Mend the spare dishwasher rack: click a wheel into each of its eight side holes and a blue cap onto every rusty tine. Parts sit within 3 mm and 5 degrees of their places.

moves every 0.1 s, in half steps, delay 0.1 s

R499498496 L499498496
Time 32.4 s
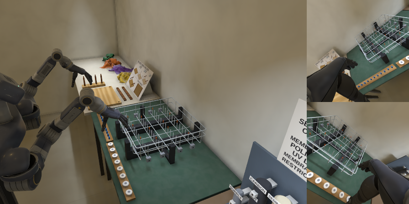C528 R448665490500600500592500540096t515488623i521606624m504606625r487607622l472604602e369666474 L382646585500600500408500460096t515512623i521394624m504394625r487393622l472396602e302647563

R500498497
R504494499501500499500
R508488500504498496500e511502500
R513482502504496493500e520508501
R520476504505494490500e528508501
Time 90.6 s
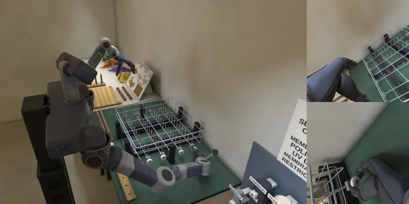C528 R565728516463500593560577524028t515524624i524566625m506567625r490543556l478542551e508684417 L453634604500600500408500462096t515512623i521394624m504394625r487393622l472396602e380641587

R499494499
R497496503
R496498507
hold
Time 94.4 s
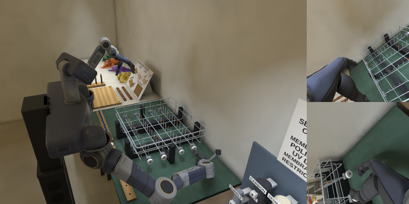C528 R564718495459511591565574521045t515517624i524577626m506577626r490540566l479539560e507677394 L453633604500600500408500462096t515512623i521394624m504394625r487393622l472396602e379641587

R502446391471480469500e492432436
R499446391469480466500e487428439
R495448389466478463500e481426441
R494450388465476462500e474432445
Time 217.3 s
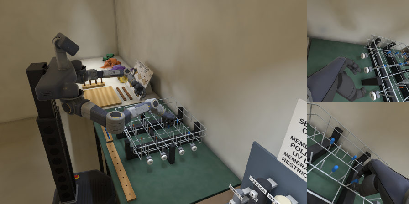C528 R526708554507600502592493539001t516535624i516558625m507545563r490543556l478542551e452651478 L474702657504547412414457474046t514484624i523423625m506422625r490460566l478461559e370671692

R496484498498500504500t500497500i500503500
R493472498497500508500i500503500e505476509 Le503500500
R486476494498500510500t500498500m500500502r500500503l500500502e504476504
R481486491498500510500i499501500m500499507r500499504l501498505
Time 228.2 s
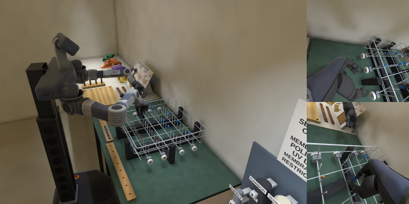C528 R478704583501600500546500589008t515530625i515563626m507543569r490541562l478540555e454643483 L474702657504547412414457474046t514484624i523423625m506422625r490460566l478461559e370671692

R498526489m500500502r500500502l500500502
R499532487m500500502r500500502
R499534487r500500502l500500502
Rm500500502r500500502
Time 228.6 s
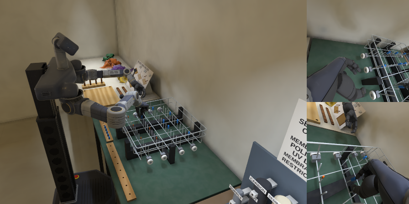C528 R478704583503600503546496589009t515530625i515563625m507544573r490541564l478540557e454645481 L473702657504547412413457474046t514484624i523423625m506422625r490460566l478461559e370671692

Rl501500501
Rl501499501
R498528486t500499500i500502501
R497510491
R494490497i500502501e505482509
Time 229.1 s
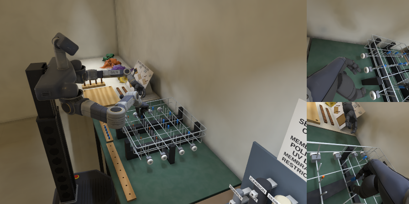C528 R478704583502600503546497589009t515530625i515564625m507544574r490540566l479539559e454646481 L473702657504547412414457474046t514484624i523423625m506422625r490460566l478461559e370671692

R484470504496498504500e504472507
R469454507499494501500
R447448508500488500500
R429446509501484499500
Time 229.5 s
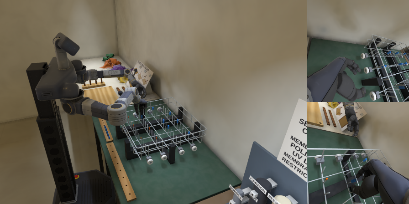C528 R474698584500600500543499590010t515529625i515565626m507544574r490540566l479539559e454641482 L474702657504547412414457474046t514484624i523423625m506422625r490460566l478461559e370671692

R410454513503478500500e498476507
R396464518501472501500e504480513
R383476521503468500500e508486520
R375486521504466502500e512494527
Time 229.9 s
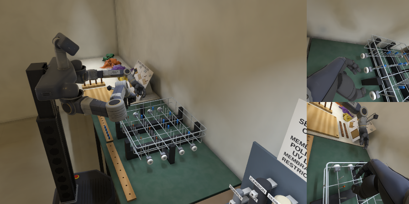C528 R453688588501600502525498597010t515529625i515565626m507544574r490540566l479539559e454636483 L474702657504547412414457474046t514484624i523423625m506422625r490460566l478461559e370671692

R372500521504464502500e519504537
R375514521504462502500e522510553
R383540519504458502500e525524556
R398566516506456500500e523550560
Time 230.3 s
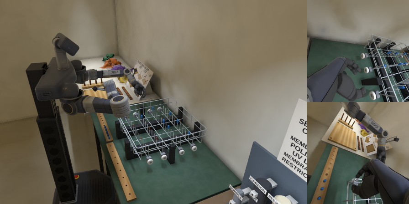C528 R425690594499600505497495600010t515529625i515565626m507544574r490540566l479539559e458635491 L474702657504547412414457474046t514484624i523423625m506422625r490460566l478461559e370671692

R427594510506460500500e517566547
R457614504504466502500
R476620501503472500500
R486612500503476500500
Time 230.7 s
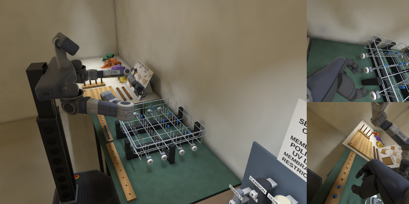C528 R412712596497600507468493595010t515529625i515565626m507544574r490540566l479539559e462648502 L474702657504547412414457474046t514484624i523423625m506422625r490460566l478461559e370671692

R492592497503484500500e495546510
R496568498501492499500e497532508
R499536499e498518504
hold
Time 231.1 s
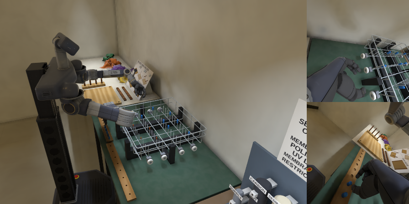C528 R410731596497600508458492590010t515529625i515565626m507544574r490540566l479539559e461660504 L474702657504547412414457474046t514484624i523423625m506422625r490460566l478461559e370671692

hold
hold
R494510497
R490522498
R493526498
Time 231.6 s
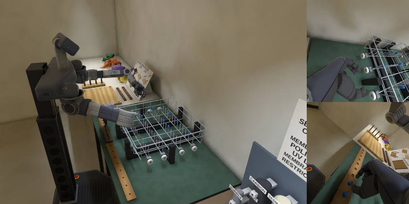C528 R410732596497600508458492591010t515529625i515565626m507544574r490540566l479539559e461662504 L474702657504547412414457474046t514484624i523423625m506422625r490460566l478461559e370671692

R499524499t500505500i500494500
R500520497t500506500i501493500
R497512497t500506500i501493500
R499504499t500505500i501493500
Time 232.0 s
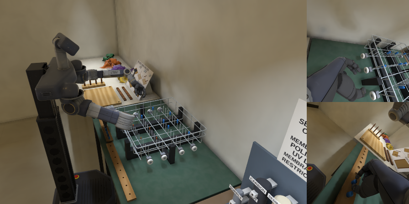C528 R409737596497600508459492591005t515533625i515561626m507544574r490540566l479539559e460666505 L474702657504547412414457474046t514484624i523423625m506422625r490460566l478461559e370671692

Rt500502499i500497499
Rt500505498i501494497m500500499
Rt501509497i502490496m500500497r500500497l500500498
Rt501511496i502490496l501500497
